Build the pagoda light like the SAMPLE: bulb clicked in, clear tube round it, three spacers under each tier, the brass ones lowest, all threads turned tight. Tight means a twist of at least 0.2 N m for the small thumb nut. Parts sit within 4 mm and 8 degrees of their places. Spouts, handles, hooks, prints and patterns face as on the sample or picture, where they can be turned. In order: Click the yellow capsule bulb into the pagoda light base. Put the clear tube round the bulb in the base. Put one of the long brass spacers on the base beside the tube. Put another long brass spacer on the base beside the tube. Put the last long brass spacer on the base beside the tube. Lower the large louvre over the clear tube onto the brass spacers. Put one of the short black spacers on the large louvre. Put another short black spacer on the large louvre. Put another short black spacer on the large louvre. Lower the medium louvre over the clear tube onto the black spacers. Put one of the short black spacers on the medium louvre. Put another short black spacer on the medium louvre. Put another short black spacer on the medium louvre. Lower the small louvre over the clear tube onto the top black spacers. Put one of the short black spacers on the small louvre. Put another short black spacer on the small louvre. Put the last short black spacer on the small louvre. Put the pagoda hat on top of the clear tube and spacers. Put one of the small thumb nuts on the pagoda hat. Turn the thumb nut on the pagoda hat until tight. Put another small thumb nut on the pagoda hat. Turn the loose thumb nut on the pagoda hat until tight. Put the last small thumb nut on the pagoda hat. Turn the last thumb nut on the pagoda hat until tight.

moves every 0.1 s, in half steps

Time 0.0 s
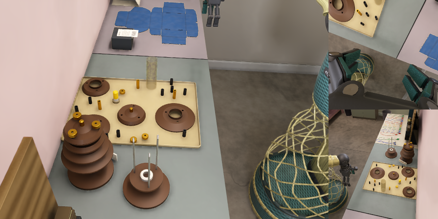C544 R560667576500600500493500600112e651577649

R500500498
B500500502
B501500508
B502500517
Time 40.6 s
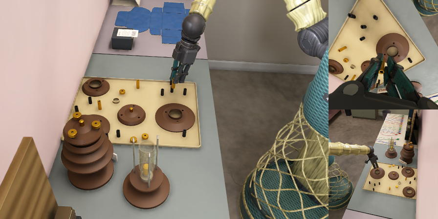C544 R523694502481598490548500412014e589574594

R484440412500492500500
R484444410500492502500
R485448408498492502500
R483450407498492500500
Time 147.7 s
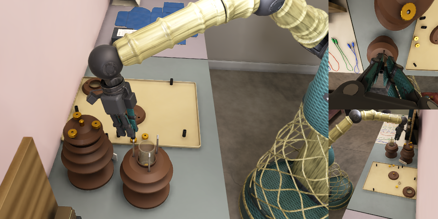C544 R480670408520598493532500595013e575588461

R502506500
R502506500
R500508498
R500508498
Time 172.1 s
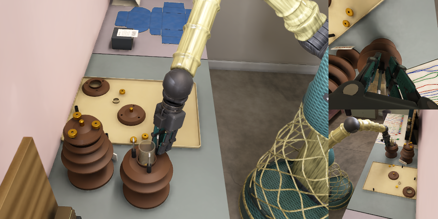C544 R506693412483597485566500425024e561578515

R500486500
R500466500
R502436498
R502412498
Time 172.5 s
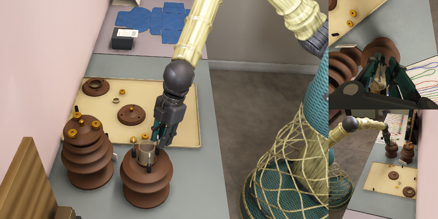C544 R506684412483597485566500425024e563575517

R500402500
R495408507
R480438533502504498500
R462468562502512498500
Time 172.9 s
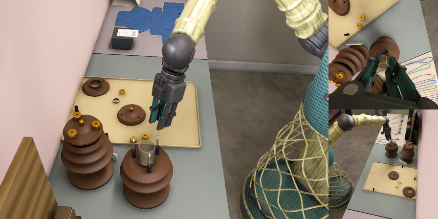C544 R503667417483598486564500424024e567570522

R450492584502518498500
R444502591503520496500
R444510591503524496500
R445514589503526496500e491512545
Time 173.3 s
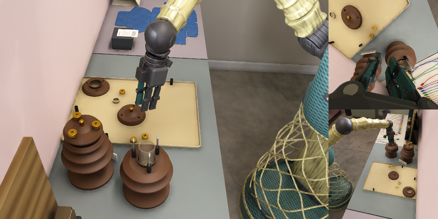C544 R491668437484598490551500414024e567570533

R446518590503528496500
R446520590503530496540
R446520590503532496540
R447520588503532496540
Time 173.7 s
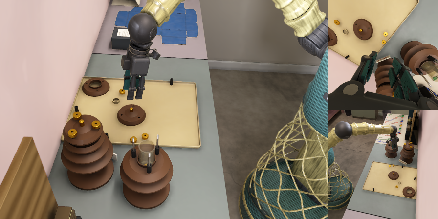C544 R479672457486599495530500405055e565573541

R446524590503532496535
R447526588503532496500
R447528588501534496500
R449528586501534496500
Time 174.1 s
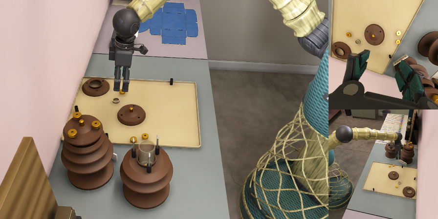C544 R467679476488599499505499400077e562577546

R449530586501534496500e482530521
R447530586501534496500e480534519
R447534586501534496500e481534517
R450536584501534496500
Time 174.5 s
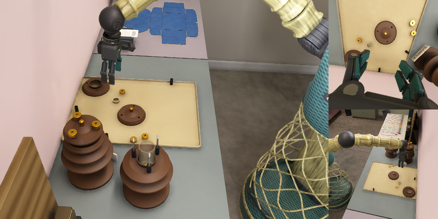C544 R456686495492600501479500402077e558585550

R450538584501534496500
R452540583500532498500
R450542580498530498500
R452546581498530498500
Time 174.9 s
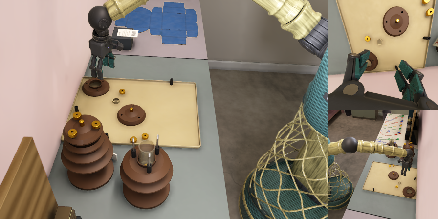C544 R445695514496600502456500410077e553594553

R453550579498528498500
R453554577498528498500
R456560573498526498500
R459566568500524498500
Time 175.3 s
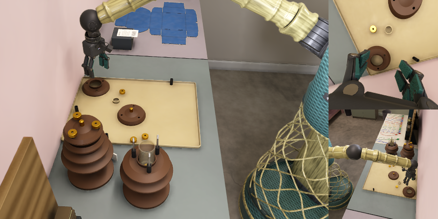C544 R435708531499600501438500421077e547608554

R465572556500520500500
R473574544498516500500
R485560526500510500500
R494538509
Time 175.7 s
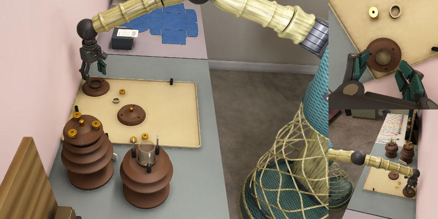C544 R429722539501600501431501428077e542623553

R500516498500502502500
hold
hold
hold
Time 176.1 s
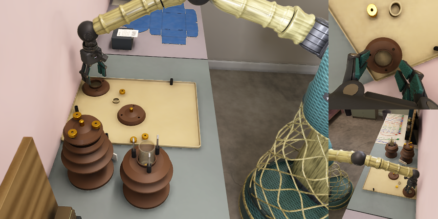C544 R429724539500600500430500429077e541624553

hold
hold
hold
hold
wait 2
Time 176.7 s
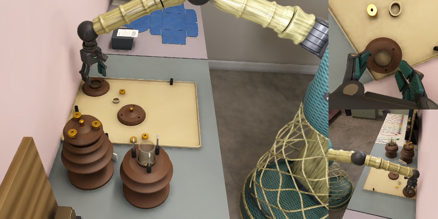C544 R429724539500600500430500429077e541624553

R502504498
R502514498
R502528500
R500536500
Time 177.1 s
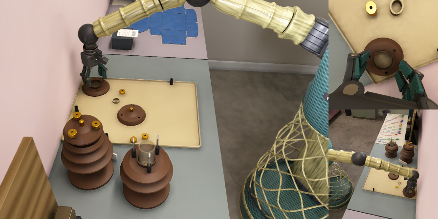C544 R430728539500600500430500429077e541626553

R500530500
R502520498500500500491
R502506498
R502502498
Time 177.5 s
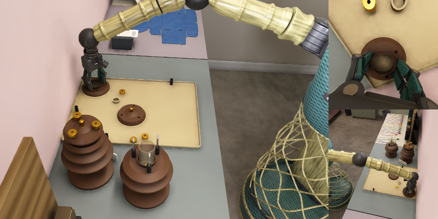C544 R430732539500600500430500429068e540629552

R500500498500500500484
hold
hold
R502498500
hold
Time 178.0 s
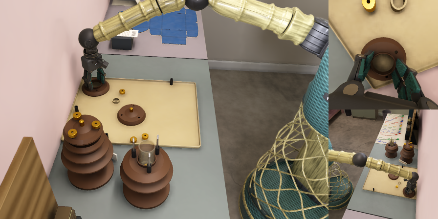C544 R430732539500600500430500429059e540629552

R502498500500500500490
hold
hold
R502484498
R503464496
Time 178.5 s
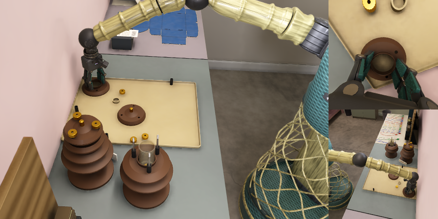C544 R430732539500600500430500429059e540628552

R507434485
R514414470e517444507
R523408451
R532414439502502500500
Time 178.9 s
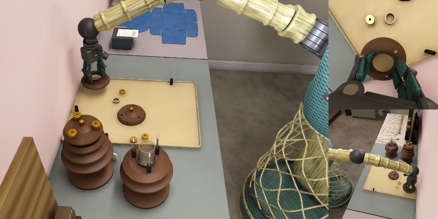C544 R432716533500600500430500429059e544617553

R534422429
R537430423
R540436418
R542440416
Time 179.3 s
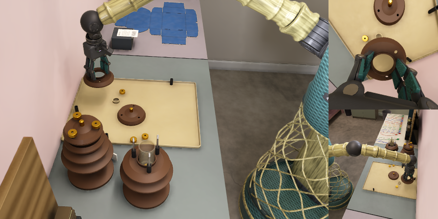C544 R440701517499600501429500429059e548602549

R543444414498502500500
R543448412
R543450412500502498500
R543452410
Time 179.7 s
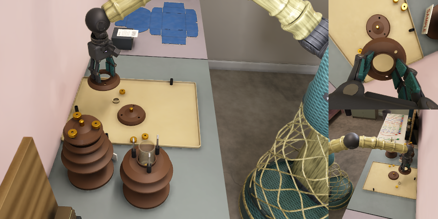C544 R448691501499600500429500430059e553590542

R544456409
R544456409500502500500
R546460409e517470465
R544460407498502500500e517472465
